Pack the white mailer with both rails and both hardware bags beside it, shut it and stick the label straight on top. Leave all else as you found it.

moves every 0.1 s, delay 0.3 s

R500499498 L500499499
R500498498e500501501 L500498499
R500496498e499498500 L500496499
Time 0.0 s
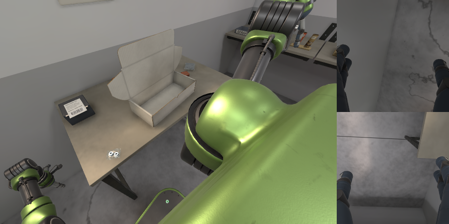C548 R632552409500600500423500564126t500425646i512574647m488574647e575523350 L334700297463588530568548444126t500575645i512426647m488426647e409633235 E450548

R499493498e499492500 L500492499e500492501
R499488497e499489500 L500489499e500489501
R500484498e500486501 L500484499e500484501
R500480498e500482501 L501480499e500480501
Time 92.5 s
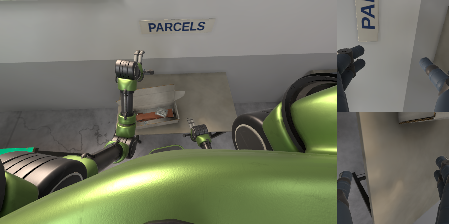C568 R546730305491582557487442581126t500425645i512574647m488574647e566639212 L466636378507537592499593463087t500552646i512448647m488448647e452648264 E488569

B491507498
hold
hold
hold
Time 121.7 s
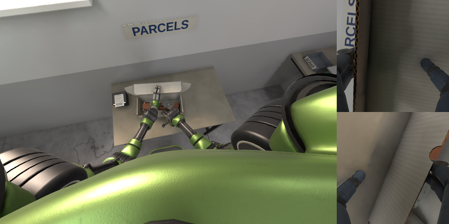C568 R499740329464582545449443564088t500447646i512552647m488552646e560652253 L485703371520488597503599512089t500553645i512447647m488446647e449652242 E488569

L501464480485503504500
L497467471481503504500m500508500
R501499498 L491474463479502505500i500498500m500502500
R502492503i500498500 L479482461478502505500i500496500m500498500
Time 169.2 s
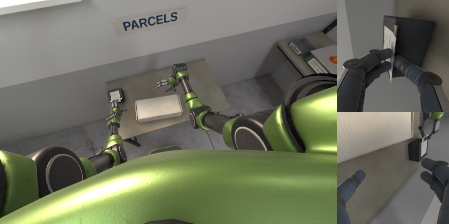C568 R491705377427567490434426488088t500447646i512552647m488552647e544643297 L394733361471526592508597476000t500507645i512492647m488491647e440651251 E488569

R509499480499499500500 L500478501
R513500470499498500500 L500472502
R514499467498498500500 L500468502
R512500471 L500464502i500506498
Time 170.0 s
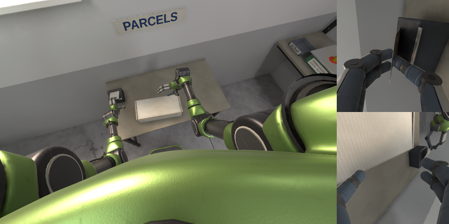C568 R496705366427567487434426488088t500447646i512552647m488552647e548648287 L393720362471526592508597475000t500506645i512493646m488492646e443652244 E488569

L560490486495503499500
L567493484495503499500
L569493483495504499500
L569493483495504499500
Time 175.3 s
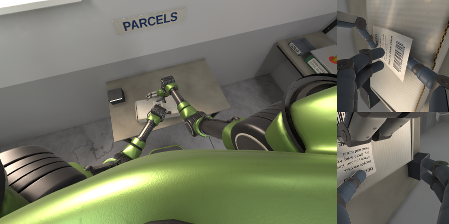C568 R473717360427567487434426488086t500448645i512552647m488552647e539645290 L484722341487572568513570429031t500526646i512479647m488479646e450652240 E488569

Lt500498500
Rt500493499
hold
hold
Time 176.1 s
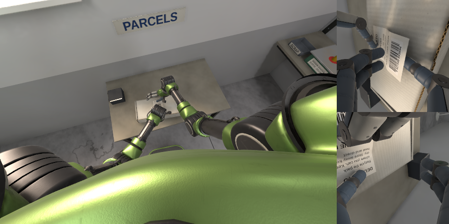C568 R473717360427567487434426488087t500448646i512552647m488552647e539645290 L484722341487572568513570429026t500522646i512479647m488478646e450652240 E488569

L503501468t500502500
L501505459t500502500
R500502499 L496512454
Rt500491499 L491520455501500500500
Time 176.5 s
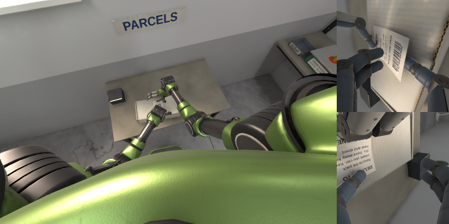C568 R473717360427567487434426488087t500448646i512552647m488552647e539645290 L485722338487572569514570430029t500523645i512477647m488477646e448652237 E488569

L487528465
R502502498 L486533479
R503502491 L488531493501501500500
R505503483 L490527499
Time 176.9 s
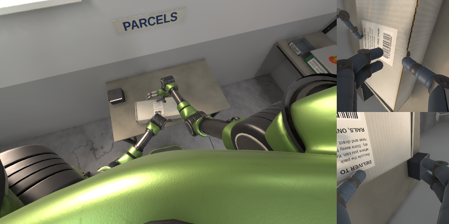C568 R473717360427567487434426488087t500447646i512552647m488552647e539645291 L483726324487571569513570430030t500524645i512477647m488477646e441652227 E488569

R506503474 L492521498i500503499
R506504469 L494516498i500508499m500508499
R506504468 Li500513499m500513499
R506504469t500494499 Li500517498m500517498
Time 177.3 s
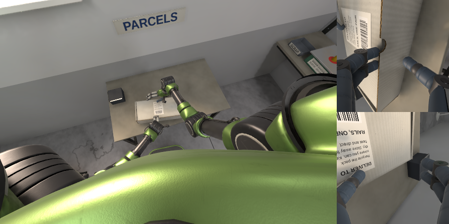C568 R474717358427567487434426487088t500446646i512552647m488552647e541647287 L480734321488569571513572432039t500524645i512468647m488468647e441652226 E488569

R505504469 Li500520498m500520498
R505504469t500495499 Li500522497m500522497
R505503471 Li500524496m500524497
R505501474t500496499 L495511498t500509500i500515497m500515498
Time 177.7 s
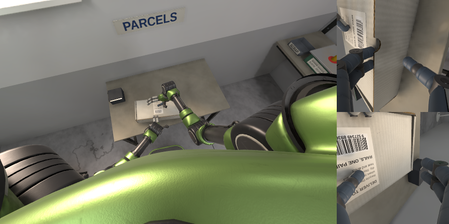C568 R475717349427567488434426487090t500445645i512552647m488552647e544650278 L480735322488568573512574433043t500524645i512465648m488465647e440652227 E488569

R506493483 L495505493t500511500i500513497m500513498
R510484493 L494498487
R524474504t500501500 L484487484495499500500m500513497
R541469509t500504501 L473476483i500512497
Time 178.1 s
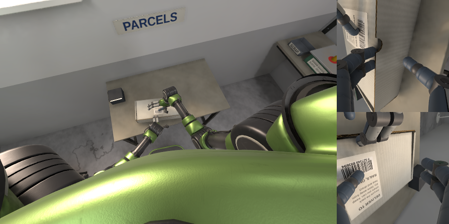C568 R477717339427567487434426487090t500444645i512552647m488552647e549652270 L480735322488567573512574434045t500528645i512467648m488466648e440652226 E488569

R554466512t500505501 L463467484i500507498m500507498
R558466511 L460463485i500494500m500496500
R550471510 L465468487i500489502m500490501
R539478508 L473476491i500489502m500489502
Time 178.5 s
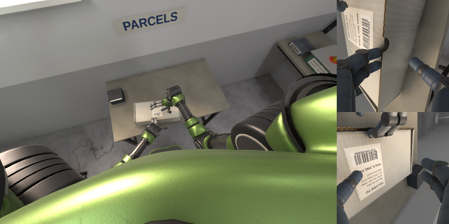C568 R487709339427567487434426488090t500444645i512552647m488552647e552652265 L474730315487570570512571431041t500535645i512478645m488477645e437650216 E488569

R523487505 L484486495i500493501
R511494503
Li500498500m500498500
L499500499
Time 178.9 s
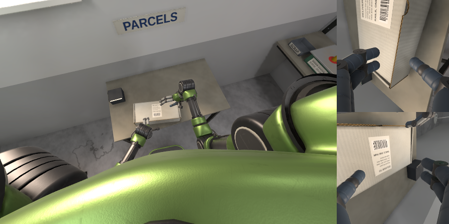C568 R502699343427567487434426488088t500446645i512552647m488552647e553652265 L463720312488571569513571430049t500535645i512469646m488469646e436648208 E488569

hold
hold
hold
hold
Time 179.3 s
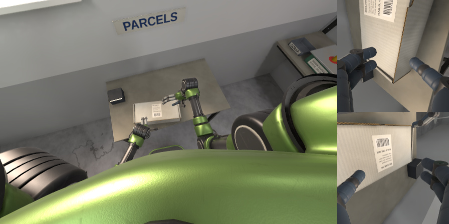C568 R504699344427567487434426488088t500446645i512552647m488552647e554652265 L462719312487571569513571430052t500535645i512466646m488466647e436647207 E488569

hold
R500500498
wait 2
R494502507 L505496505500502500500
R485505517500501500500 L512492513500504500500
R473510531501503500500 L522489525500505500500
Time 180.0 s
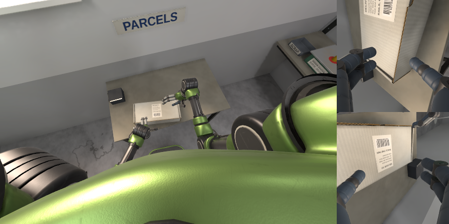C568 R504699343427567487434426488088t500446645i512552647m488552647e554652265 L461719312487571570513571430052t500535645i512466646m488466647e436647207 E488569

R463514542501504500500 L530489534500504500500
R457517549501504500500 L536492539500503500500
R455518551501504500500 L538495540
R456519548502504500500 L534501534
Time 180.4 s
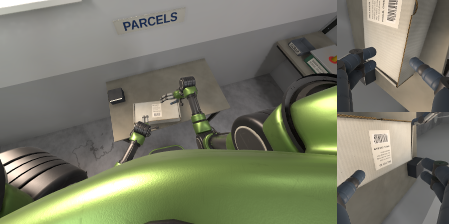C568 R498701350427567488434426488088t500446645i512552647m488552647e550651274 L466717317490571570510571430052t500535645i512466646m488466647e438650214 E488569

R458522542502504500500 L528507526
R466527529 L518512515
R475532515501502500500 L510514508
R483533503 L504514502
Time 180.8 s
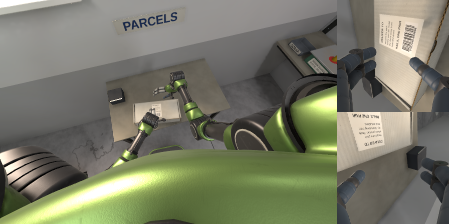C568 R483708367426567492434426491088t500446645i512552647m488552647e542645291 L478716330491571570508571430052t500535645i512466646m488466647e443652227 E488569

R489530498 L501512500
R494520497
L500503500
L499501507
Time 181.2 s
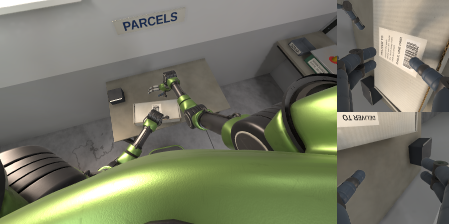C568 R474718372426567493434426491088t500446645i512552647m488552647e537641299 L482720333491571570508571430052t500535645i512466646m488466647e445652231 E488569

L498500514
L497500521t500502501
L497500524
L497499526t500503501
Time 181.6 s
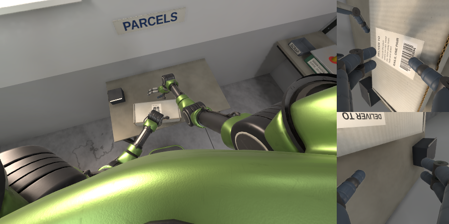C568 R473722372426567494434426491088t500446645i512552647m488552647e536640301 L481722334491571570509571430050t500534645i512466646m488466647e446652233 E488569

L497499527
L496498528
L496499529t500504501
L496499528
